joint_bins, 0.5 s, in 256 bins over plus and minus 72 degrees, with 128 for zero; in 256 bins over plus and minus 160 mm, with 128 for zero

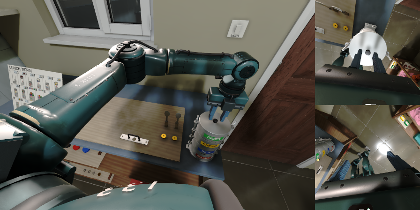R joints 164 93 -134 127 -72 115 -111, 281 -381 380, 0 1 -100, -48 -88 -1, 110. L joints 93 2 -94 70 94 -87 79, 491 -51 253, 1 0 -100, 19 -98 0, 32. Torso joints 483. Base. Head 23 43. Camera 106 32 616, 67 29 -68, 39 -92 0

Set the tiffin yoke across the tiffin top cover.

128 127 128 128 129 128 128 255 136 158 129 161 134 125 131 194 126 128 128 128 128 128
